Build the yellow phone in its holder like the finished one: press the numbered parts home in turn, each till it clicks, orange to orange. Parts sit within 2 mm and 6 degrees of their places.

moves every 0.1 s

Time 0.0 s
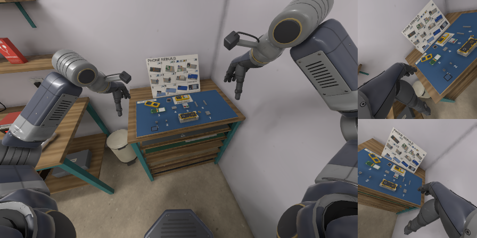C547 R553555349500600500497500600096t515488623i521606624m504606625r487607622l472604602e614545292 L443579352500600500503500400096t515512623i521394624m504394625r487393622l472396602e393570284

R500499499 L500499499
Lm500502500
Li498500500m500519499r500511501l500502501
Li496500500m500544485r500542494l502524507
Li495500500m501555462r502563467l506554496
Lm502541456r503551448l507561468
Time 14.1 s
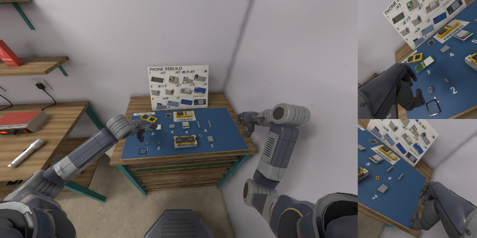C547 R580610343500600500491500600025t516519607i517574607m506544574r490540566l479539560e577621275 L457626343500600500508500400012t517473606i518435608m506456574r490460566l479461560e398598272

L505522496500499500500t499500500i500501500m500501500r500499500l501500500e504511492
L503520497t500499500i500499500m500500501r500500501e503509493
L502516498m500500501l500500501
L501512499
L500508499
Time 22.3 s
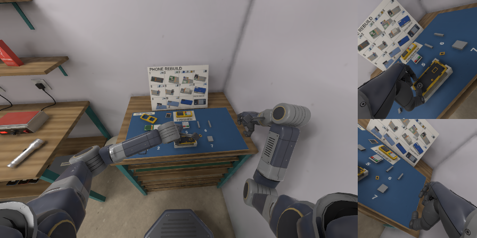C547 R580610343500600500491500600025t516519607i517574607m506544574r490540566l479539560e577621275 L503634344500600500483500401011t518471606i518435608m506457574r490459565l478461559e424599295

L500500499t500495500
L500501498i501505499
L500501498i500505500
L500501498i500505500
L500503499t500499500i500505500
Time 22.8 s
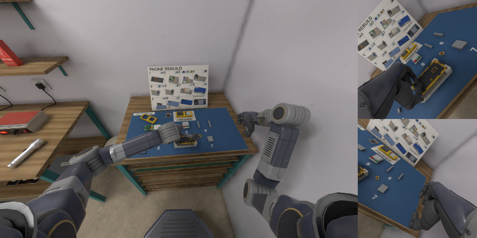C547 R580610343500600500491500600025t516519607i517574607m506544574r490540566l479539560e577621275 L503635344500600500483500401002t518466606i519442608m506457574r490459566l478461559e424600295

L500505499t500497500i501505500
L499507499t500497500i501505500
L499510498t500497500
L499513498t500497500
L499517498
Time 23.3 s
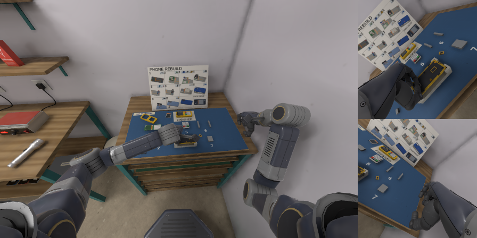C546 R580610343500600500491500600025t516519607i517574607m506544574r490540566l479539560e577621276 L503636345501600502483502401000t517463605i520449606m506457574r490459566l478461559e424601295

L499519498
L499520497t500498502
L499520497e499503497
Lt501503503i499497503
Lt501501502i499499502m500500499
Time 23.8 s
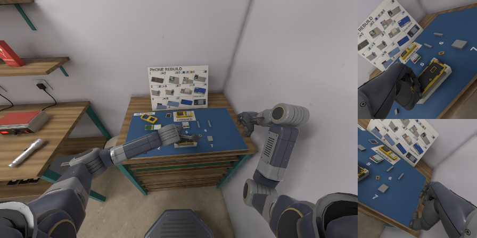C546 R580610344500600500491500600025t516519607i517574607m506544574r490540566l479539560e577621276 L504637346501600503483503402000t517461603i520449604m506457574r490459566l478461559e424601295

Lt501499502i499501502m500500497r500500497l501500498
Lt502497502i500502502
R499500501t500502500i500498500 Lm500500498
R493503503500498500500t500505500i500495500 L498510497t501501503i499497503
R485507506500494500500 L498499497t501509505i498487505m500500501r500500501l500500501
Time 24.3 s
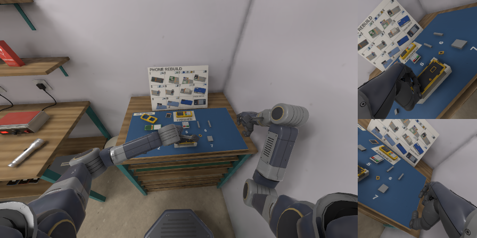C546 R579610344500600500490500599022t516521607i517572607m506544574r490540566l479539560e576621276 L503637345501600502483502402000t517461602i520449603m507457571r490460563l479461557e424601295

R474513509500489500500t501503500i501495501 L492484496498499501500t500518505i497479505m500500502r500500502l500500502
R464517510500485500500t501503500i501496501 L484469495500498500500t500518504i497478503e490489503
R458518510501483500500 L471468491500496500500t499512502i498488500m500500502r500500502e480490497
R457519511501483500500t500502500i500498500 L458476488500495500500t499505499l500500501e472496486
R457521513500483500500t500499500i500499499 L452482487500494500500e468500478
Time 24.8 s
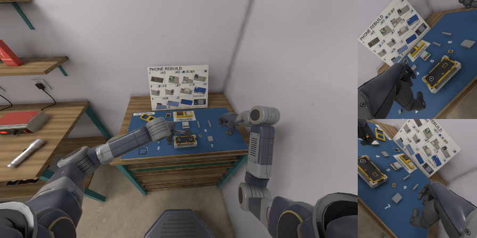C547 R560620349500600500463500593014t517526607i518566608m506544574r490540566l479539560e571623273 L491625341500600500488500401024t516480607i516426608m507457574r490460566l479461559e416597292

R457520514500483500500t500501499i500497498m500500499r500500499l500500499 L451483487500493500500e469499475
R459520513501483500500t500499500i500499500m500499500r500500499l501500500 L451484487499493501500e471499473
R461521512501484501500t500502499i500498499m500500499l500500499 L452484487499494501500e472498471
R469522509500487501500t500502500i499501500m500500501r500500501l500500501 L452484487500494500500e473498469
R480521505501492500500 L452484487500493500500e476498468
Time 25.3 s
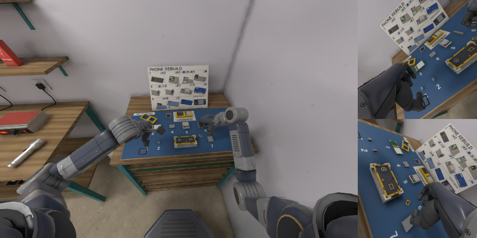C547 R540631356500600499439501579012t517527606i518565607m506543574r490540566l479539559e568623275 L467617335500600500499500400025t516481606i516426608m507457574r490460566l479461560e400597276

R490518502501496500500 L457485488500494500500e481497470
R497513500 L463486490500495501500
R500507499l500500499 L473491492
L484494495500498500500
L492497498
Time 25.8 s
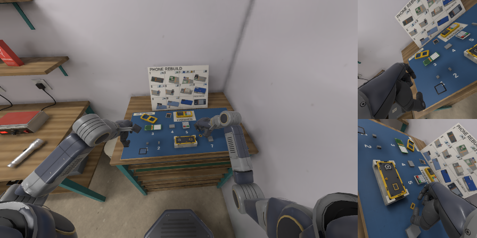C547 R536638357500600500434500575011t517528606i517566607m506543575r490540567l478539560e568624274 L447610329500600501509501400025t516481606i516426608m507457574r490460566l479461560e393597262

L498499499
hold
hold
R500500499
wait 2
R501505499
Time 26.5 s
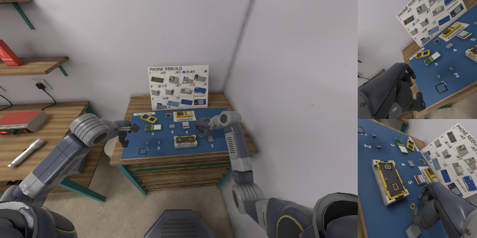C547 R536638357500600500434500576011t517528606i517566607m506543575r490540567l478539559e567624273 L446610329500600501509501400025t516481606i516426608m507457574r490460566l479461560e393597262

R501510499
R501512499
R501510499
R501508499
R500506499
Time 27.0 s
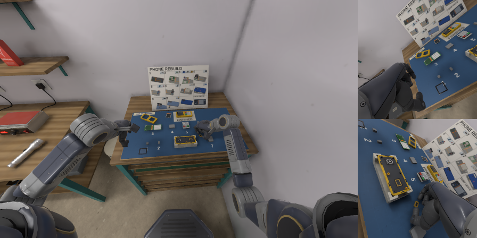C547 R536644357500600500435500576011t517528606i517566607m506543575r490540567l478539559e567625271 L446610329500600501509501400025t516481606i516426608m507457574r490460566l479461560e393597262

R500504499
hold
Ri500501501
hold
Rt500504500i500497501
Ri500496501
Rt500504500
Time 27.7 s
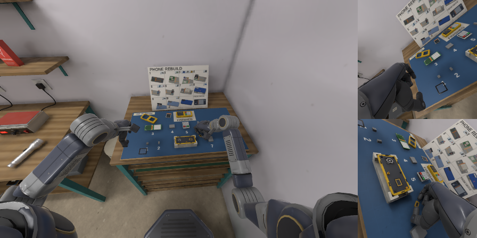C547 R536644357500600500435500576009t517530606i518565607m506543575r490540567l478539559e567625271 L446610329500600501509501400025t516481606i516426608m507457574r490460566l479461560e393597262

R501501499i500495500
Rt500502500i500495500
Ri500495500
Rt500498499i500499499m500500499r500500499
Rt501501498i501497498m500500497r500500497l501500498
hold
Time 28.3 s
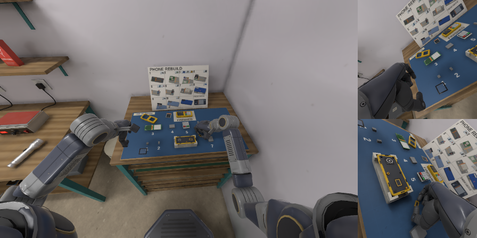C547 R536644357500600500435500576005t517532606i518561607m506543573r490540565l478539559e567625271 L446610329500600501509501400025t516481606i516426608m507457574r490460566l479461560e393597262

Rt501503499i501496499m500500497r500500497l501501497
R501499498m500500497r500500497
R501495498t500502499m500500497r500500497l500500498
R500488499500498500500t499503499m500500497r500500497l500500498
R496479497500492500500m500500497r500500497l500500498
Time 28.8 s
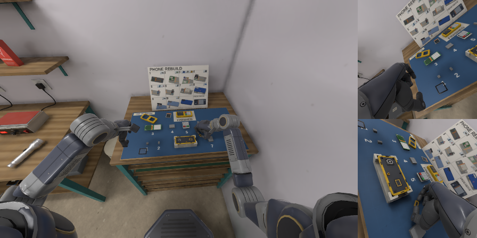C547 R536642357500600500434500575005t518532606i518561608m506543569r490540561l479540555e567624272 L446610329500600501509501400025t516481606i516426608m507457574r490460566l479461560e393597262

R490476493500484500500
R484481488500474500500t500503499m500500497r500501498l500501498
R479487485500466501500
R477490484500462501500
R477491484500463500500t500504498i500495498m500501499r500502499
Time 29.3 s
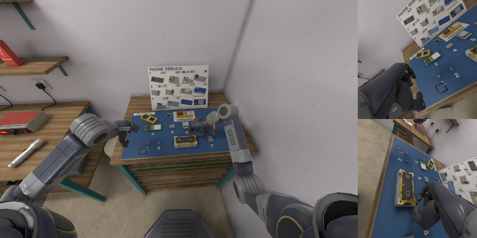C547 R527633351500600500405500532005t517532606i518561608m506543565r490541558l478541552e569619282 L446610329500600501509501400025t516481606i516426608m507457574r490460566l479461560e393597262

R480493485500467500500
R484496488500473501500
R491502492500484501500
R496507496500493500500
R499505498499498500500
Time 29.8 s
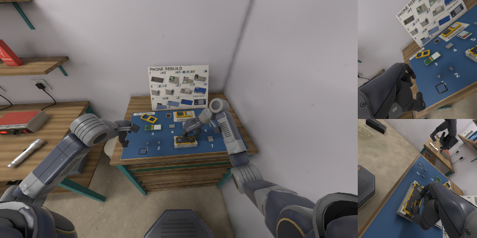C547 R520633346500600500400500491005t517532606i518561608m506544564r490542557l478541552e568615288 L446610329500600501509501400025t516481606i516426608m507457574r490460566l479461560e393597262

hold
hold
hold
R501500499
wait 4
R501501500500503500500
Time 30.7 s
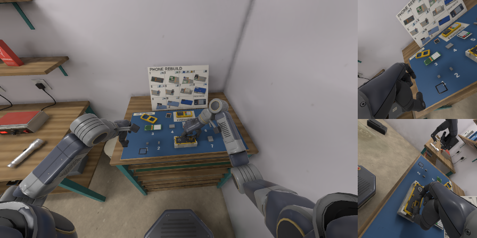C547 R520633346500600499400500491005t517532606i518561608m506544564r490542557l478541552e568615288 L446610329500600501509501400025t516481606i516426608m507457574r490460566l479461560e393597262

R501502500500505500500
R501503500501504500500
R501505499501503500500
R501506499
R501505499
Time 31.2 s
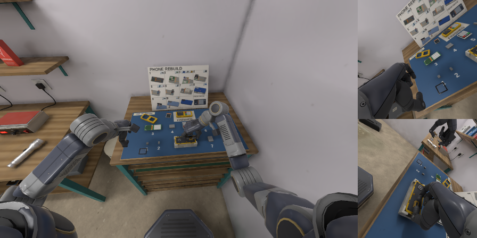C547 R520636346500600500400500497005t517532606i518561608m506544564r490542557l478541552e568617285 L446610329500600501509501400025t516481606i516426608m507457574r490460566l479461560e393597262

hold
hold
Rt500503499i501496499
Rt500501500i500499500
Rt500499500i500501500
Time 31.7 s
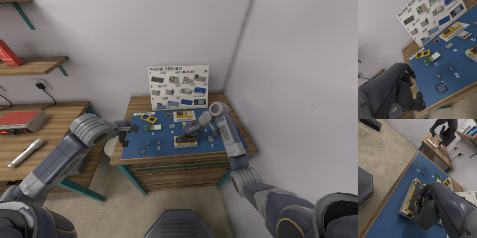C547 R520636346500600500400500497005t517532606i518561608m506544564r490542557l478541552e568617285 L446610329500600501509501400025t516481606i516426608m507457574r490460566l479461560e393597262

Rt500498500i500502500
Rt500496501i500504500
Rt500496500i499504500
Rm500499504r500500502l500500502
Rm500499505r500500503
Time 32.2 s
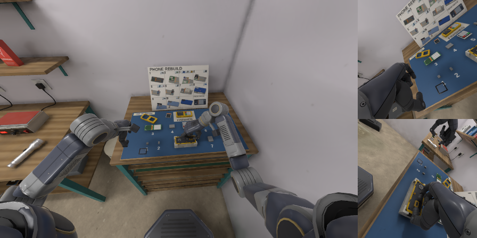C547 R520636346500600500400500497012t517528606i517565608m506544565r490542558l478541553e568617285 L446610329500600501509501400025t516481606i516426608m507457574r490460566l479461560e393597262

R500499499m500499505r500500503
R500497499m500500505r499500503l500500502
R500495499m500500504
R501494499m500500504r500500502l501498503
R501494499r500500502l501498503
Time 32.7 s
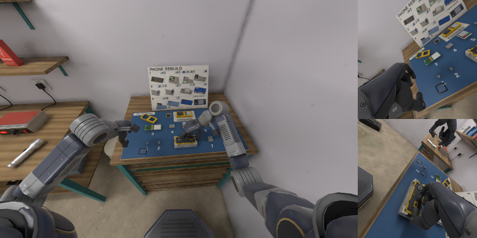C547 R520635346500600500400500497012t517527606i517566608m506543572r490542562l478541556e568617286 L446610329500600501509501400025t516481606i516426608m507457574r490460566l479461560e393597262

R501496499r500500502l501499503
hold
Rr500499501
Rr500499501l500500501
hold
Rr500499501
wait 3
R501500499t500505500i501495500
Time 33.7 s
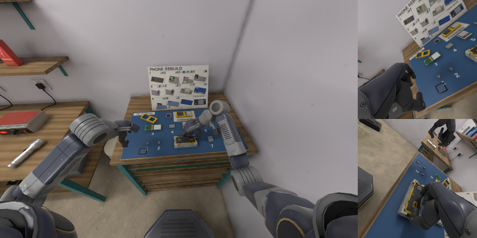C547 R520634346500600500400500497012t517528606i517566608m506543574r490540566l479539560e568617286 L446610329500600501509501400025t516481606i516426608m507457574r490460566l479461560e393597262

R501501499
Ri501494500
R500501500t500502500i500494500
R500502500i500494500
R501502499t500502500i501494500
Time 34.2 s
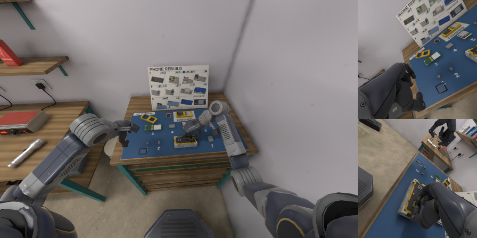C547 R520635346500600500400500497002t517533606i518557609m506543574r490540566l479539560e568617286 L446610329500600501509501400025t516481606i516426608m507457574r490460566l479461560e393597262

R501503498t500503500i501494499
R501504499t500504500i501495499
R501507499t500504500
R501511499t500503500
R501514499t500503501
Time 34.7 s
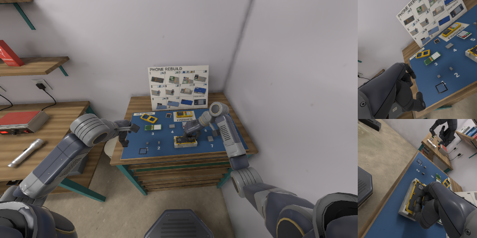C546 R520636347499600501400499497000t517538605i520551606m506543574r490540566l479539560e568617286 L446610330500600501509501400025t516481606i516426608m507457574r490460566l479461560e393597263

R501517499t500502501
R501520499
R502521499t500502502
hold
hold
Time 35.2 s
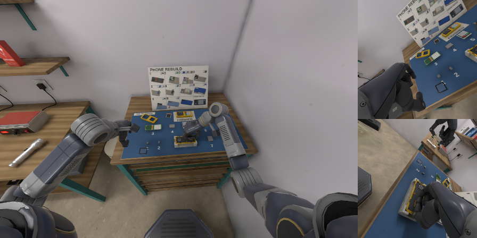C546 R520637348499600501400499498000t517539604i520551604m506543574r490540566l479539560e568617287 L446610330500600501509501400025t516481606i516426608m507457574r490460566l479461560e393597263

R502510498t500494503i498511504 L504504509t500503501i500497500
R503498498498501499500t499483503i496522504 L509508518
R509482498499505499500t499475501i495531502 L515512528
R519468498500513500500t499477501i495528500 L519515534e513495529
R534468495500523500500t500493499i499507499 L521517536e514495530
